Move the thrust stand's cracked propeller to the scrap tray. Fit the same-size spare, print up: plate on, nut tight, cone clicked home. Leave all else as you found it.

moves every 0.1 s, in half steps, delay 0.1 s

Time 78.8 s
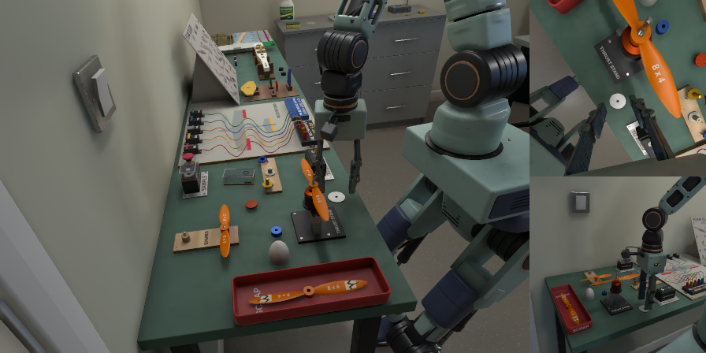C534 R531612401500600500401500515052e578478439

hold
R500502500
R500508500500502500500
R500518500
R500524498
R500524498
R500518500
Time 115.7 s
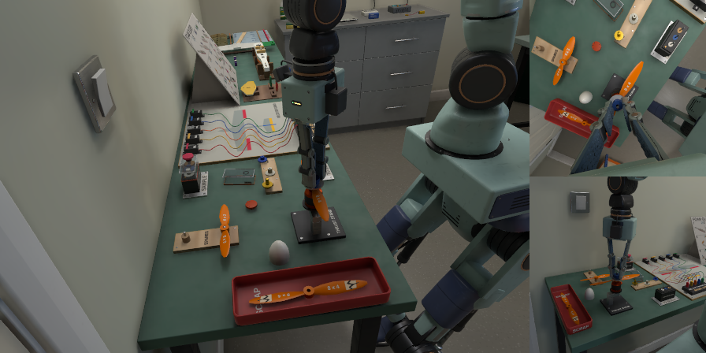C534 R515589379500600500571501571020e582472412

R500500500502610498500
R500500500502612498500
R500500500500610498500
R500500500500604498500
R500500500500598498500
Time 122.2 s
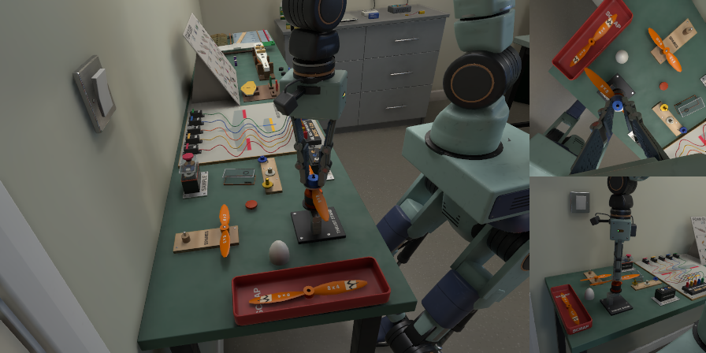C534 R515589379500600500411500546020e579474420

R500500500500610500500
R500500498502610500500
R500500500500610498500
R500500500500610500500
R500500500502610500500
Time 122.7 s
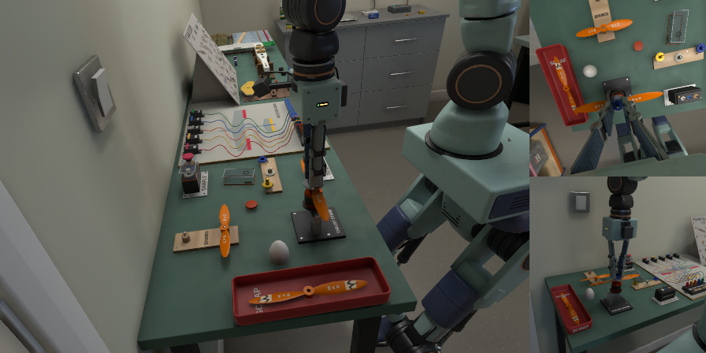C534 R515589379500600500494500600020e582473414

R500500500500612498500
R500500500500610500500
R500500500502610498500
R500500500502610498500
R500500500502610500500e498500502
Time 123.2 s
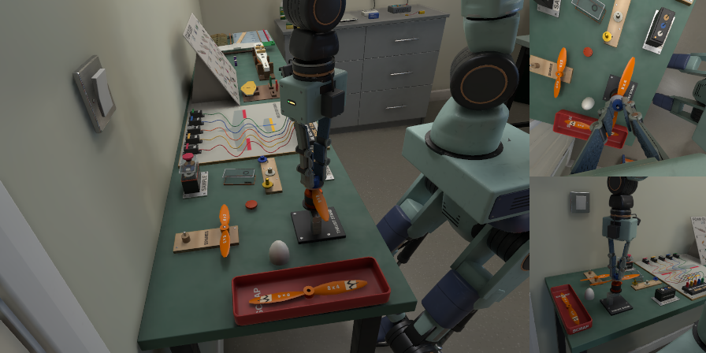C534 R515589379500600500584500555020e583472411

R500500500502610498500
R500500500500610498500
R500500500500606500500
R500500500500600500500
R500500500500578500500
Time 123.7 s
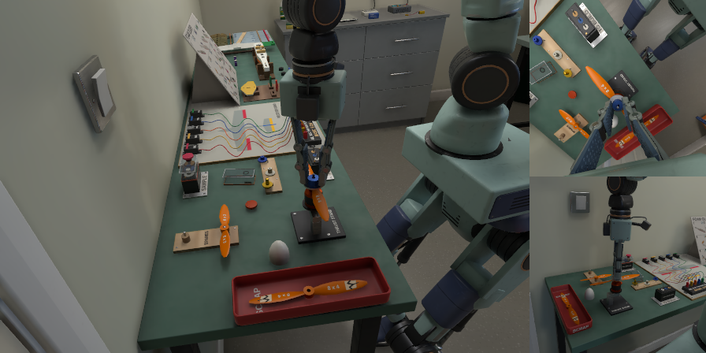C534 R515589379500600500592500460021e583472411

R500500500500552500500
R500500500500528500500
hold
hold
R500500502500502500517
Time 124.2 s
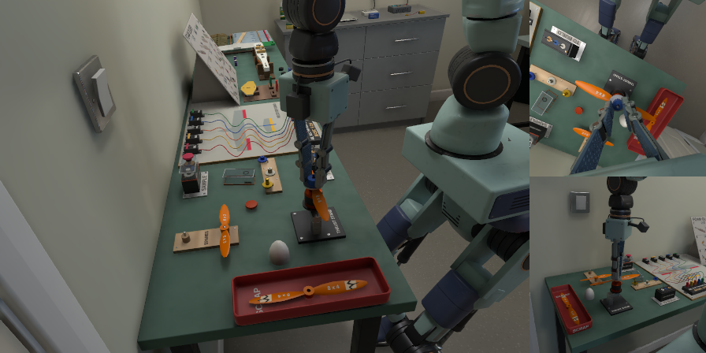C534 R515589379500600500575500433020e583472410

hold
R500500500
hold
hold
hold
R500490500
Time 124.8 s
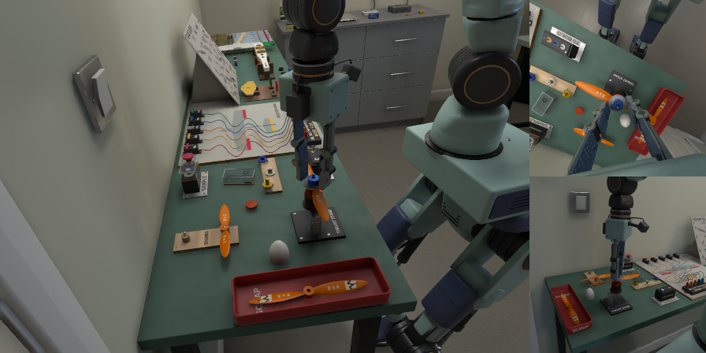C534 R515589379500600500574500433037e583472410

R500478500
R498466498500496500500
R495460493500492500517
R484466480500484500500
R471478467500474500500
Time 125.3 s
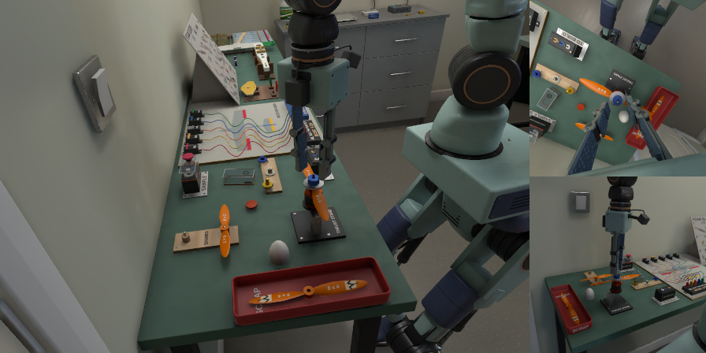C534 R514583379500600500576500435039e586472409

R461492460500466498500
R458500456500464498500
R456510454500462500500
R460520456500462502500e429524512
R465534463500462502500
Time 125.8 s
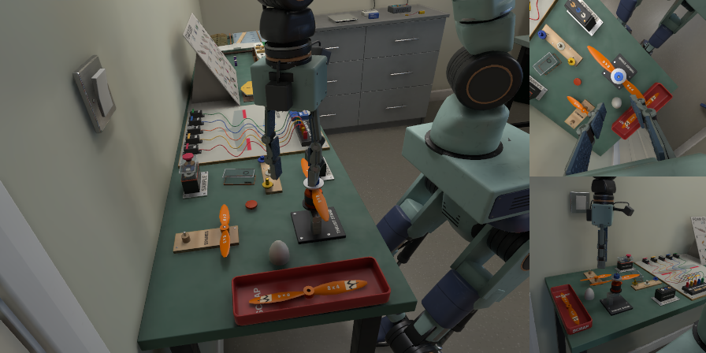C534 R504580368501600500592499461054e572475411

R471542469498462502500
R476552474498462500500
R483556484500464500500
R491560491500464502500
R496558496498468502500
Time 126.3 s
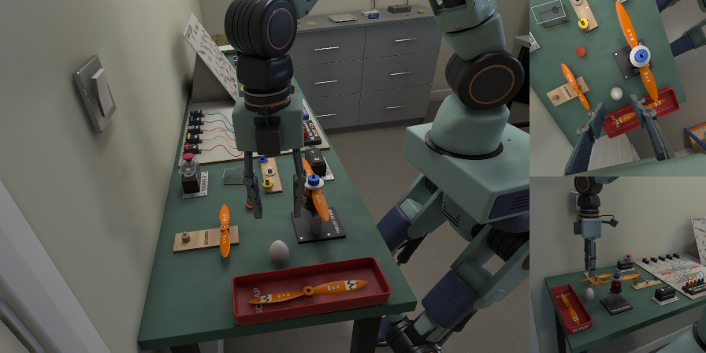C534 R497593360501600501600499496054e555483412

R498546498498476502500
R500536500500484500500
R502522500500492500500
R500512502
R500504502
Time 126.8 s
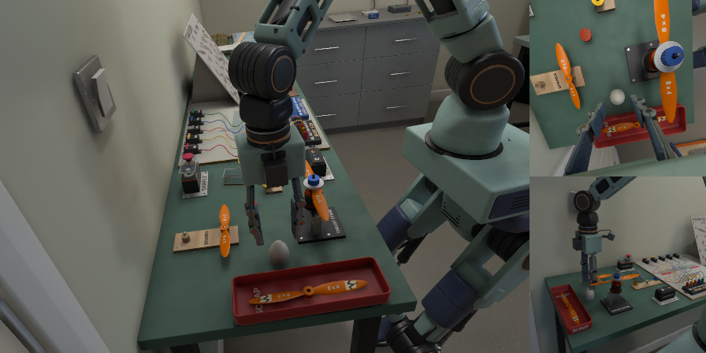C534 R497604359500600500599500517054e548487412

hold
hold
hold
R500508500
R500520500e488510505
R500536500
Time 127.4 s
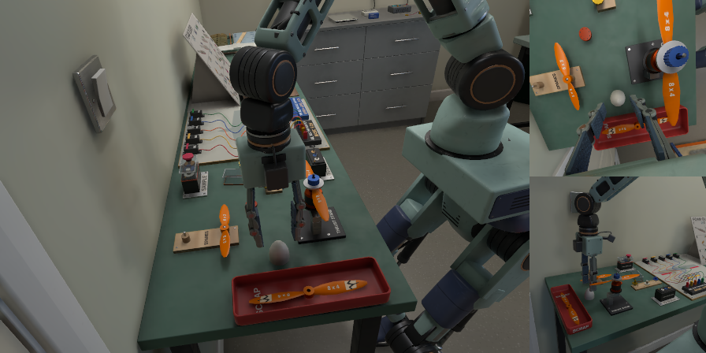C534 R497606359500600500599500517054e548487412

R500546502
R500542500
R500532500
R500518500
R500510500
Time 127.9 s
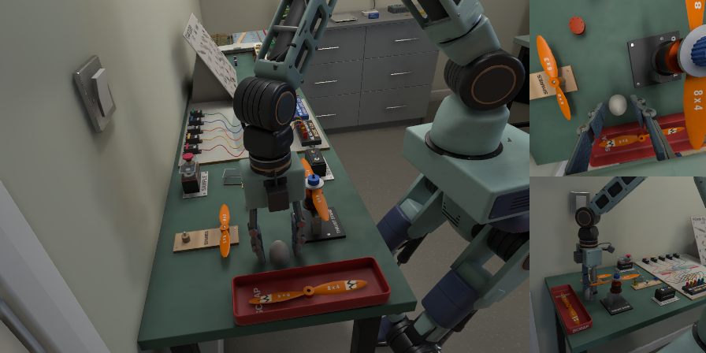C534 R497616359500600500599500517054e542491411

hold
R500502502
R500500502500498500460
R500500500500498500460
R500500500500500500460
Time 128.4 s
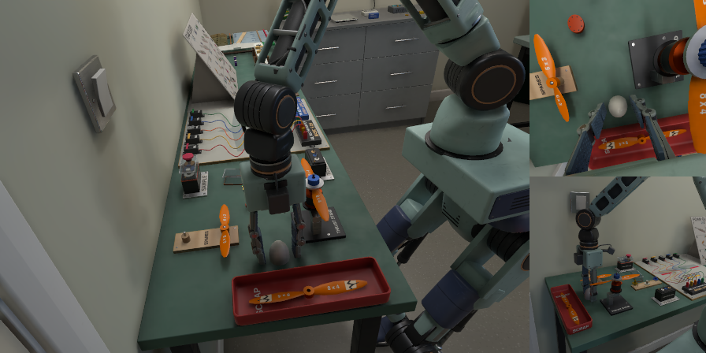C534 R497617360500600500598500517050e542492411

R500500500500500500460
R500500500500500500490
R500500500500500500490
R500500500500500500490
hold
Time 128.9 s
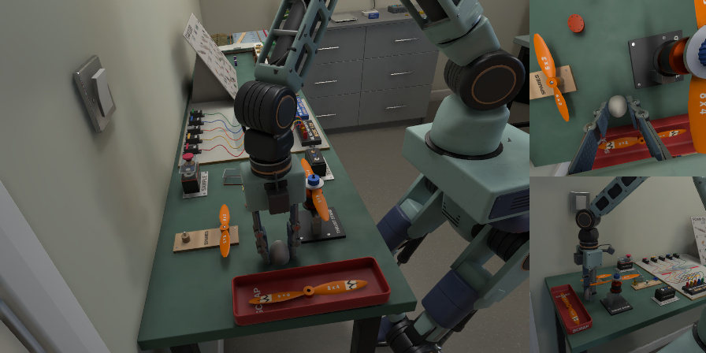C534 R497617360500600500598500517036e542492411

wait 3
R500490500
R500476500
R500456500500494500500
R502440500500486500500e527480516
R504430502500476500500e530478521
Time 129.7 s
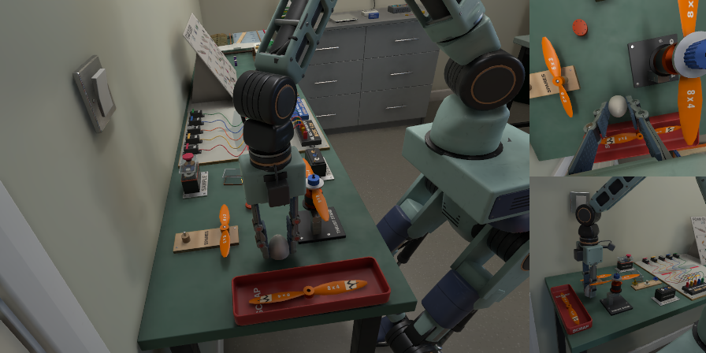C534 R497610360500600500598500521036e546488413

R505428507500468500500e532478519
R509428509500462498500
R513430513500462498500
R518434520500462500500
R524440526500462500500
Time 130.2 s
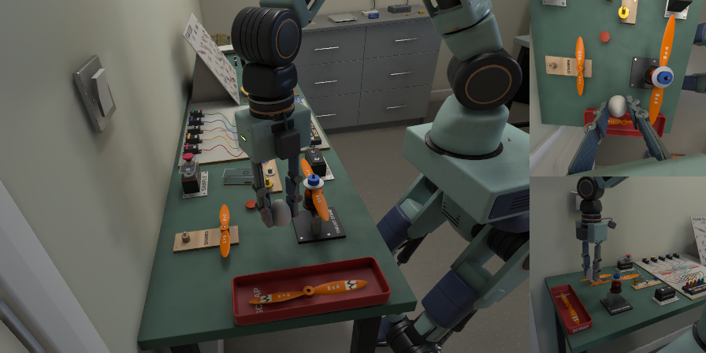C534 R499591362500600500586500550036e558481418

R533452535500462498500
R540464542500462498500e565476516
R546482546500462498500e567476510
R546496548500462498500e568478498
R536504541500466498500e557482491
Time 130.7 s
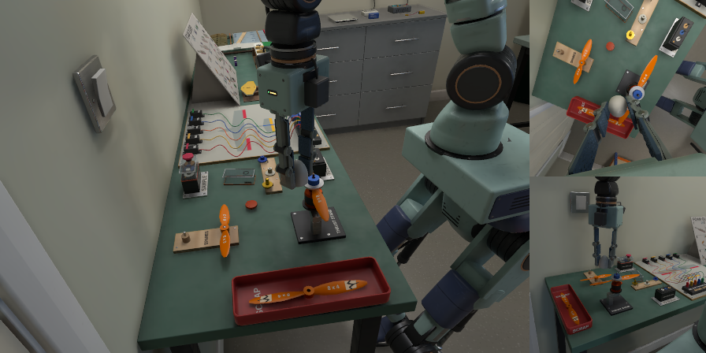C534 R508581372499600499566501575036e573475420

R527504531502470500500e543488488
R516502518502480500500e527494488
R511502511
R504502504500498498500
hold
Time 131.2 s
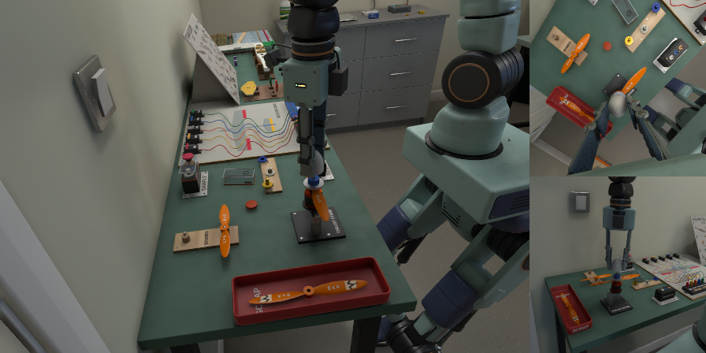C534 R515582379500600500548500588036e584472417

hold
hold
R500508500
R500518500
R500526500
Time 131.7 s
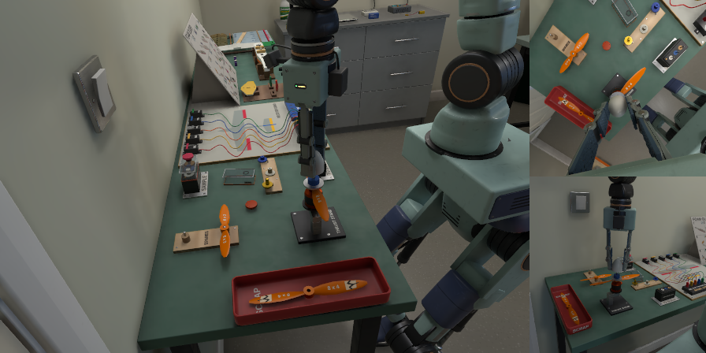C534 R515582379500600500547499588036e583473418

R502528500
R500522500
R500514500
hold
R500502500
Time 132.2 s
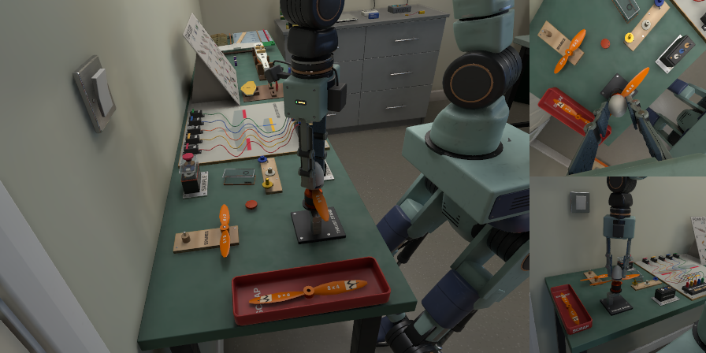C534 R515588379500600500547500588036e578474421

hold
hold
R500506500
R500514500
R500522500
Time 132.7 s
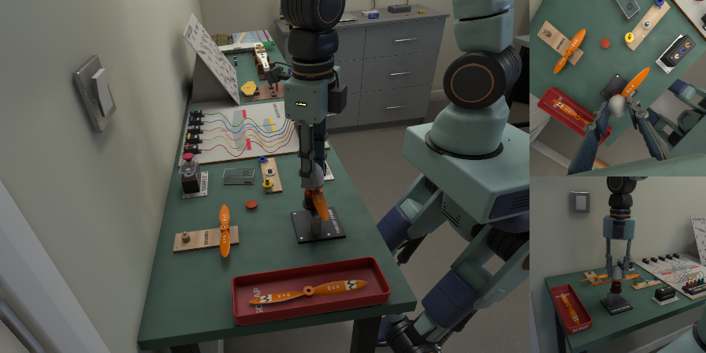C534 R515589379500600500547500588036e578474421

R500530500
R500534500
R500538500
hold
R494504497
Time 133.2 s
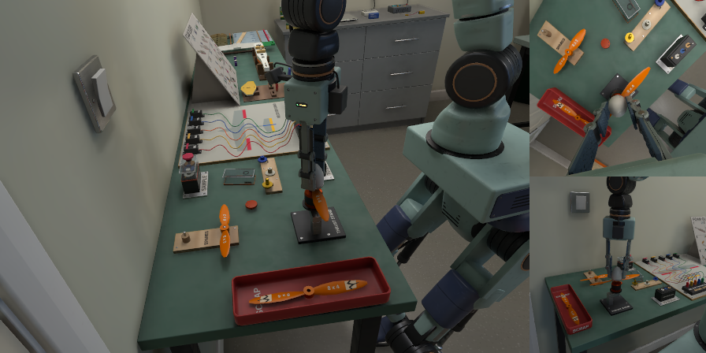C534 R515589379500600501547500588036e576474422

hold
hold
hold
hold
R496502498
hold
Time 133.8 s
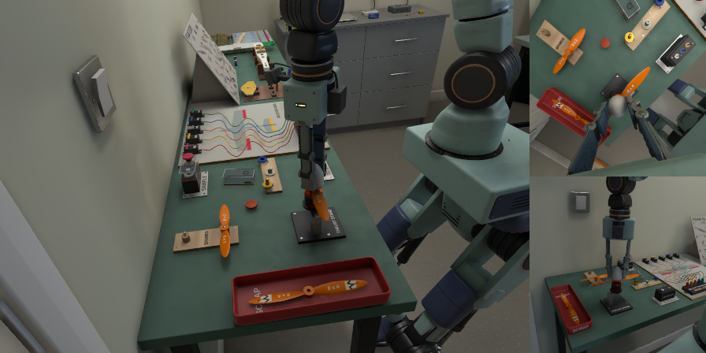C534 R515589379501600501547499588036e577474421

R498500498
hold
R498498498
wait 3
R498500498500500500523
hold
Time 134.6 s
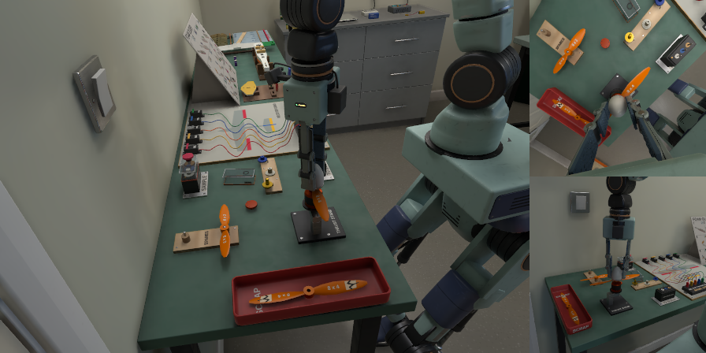C534 R515589379501600501547499588036e578474421

hold
hold
hold
hold
hold
Re493502513
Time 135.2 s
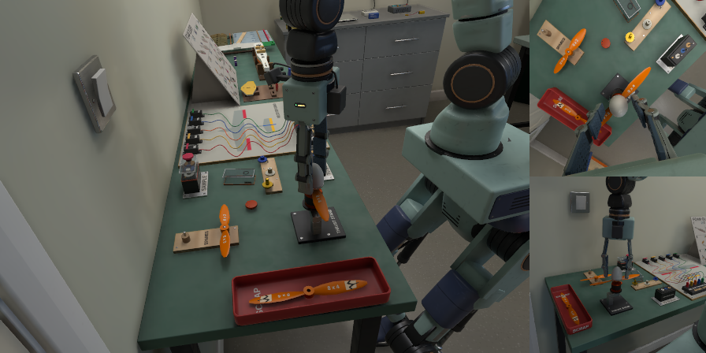C534 R515589379501600501547499588060e577474421

Re486506525
Re485508527
R500492502
R500478502e512496501
R500454500e531490491
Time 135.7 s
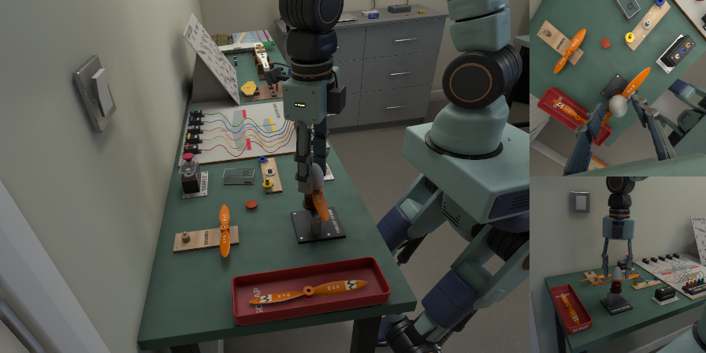C534 R515588379501600500547499588060e575475425

R500432498500500502500e546486480
R506420499e549488488
R512416501e537496515
R518432504
R522454504
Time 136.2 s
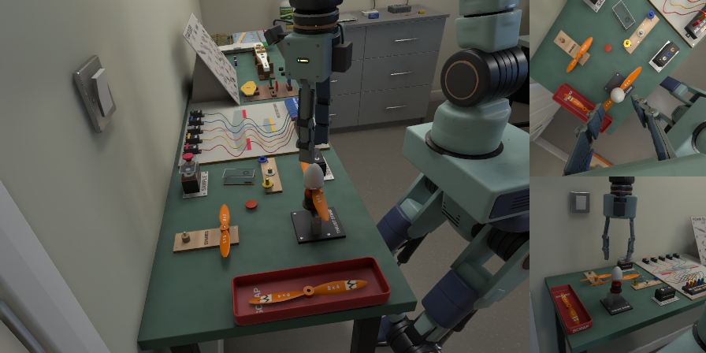C534 R516570379499600501547500588060e586473424

R518474502
R512486501
R506494501
hold
hold
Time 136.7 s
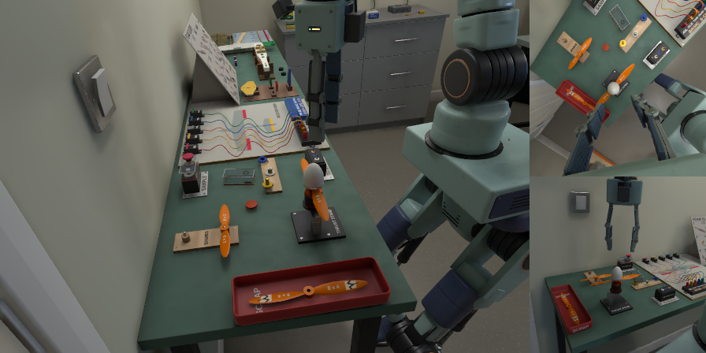C534 R520563380499600500547500588060e588474432

hold
hold
hold
hold
hold
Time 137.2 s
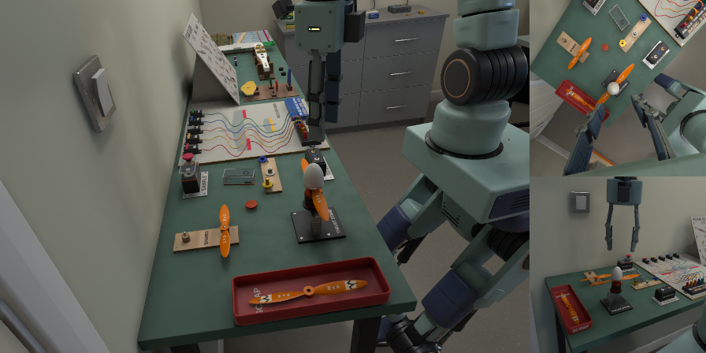C534 R520563380500600500547500588060e588474432

hold
hold
hold
hold
hold
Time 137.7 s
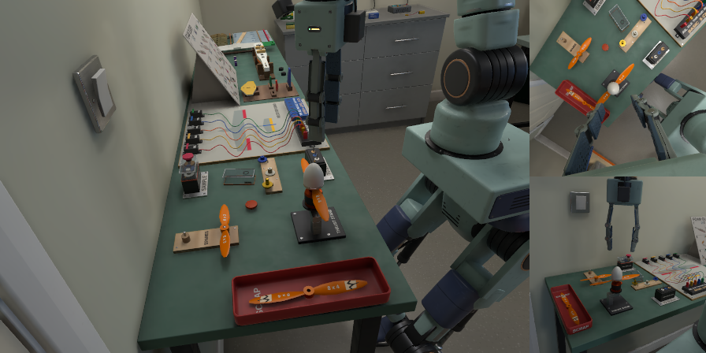C534 R520563380500600500547500588060e588474431

done
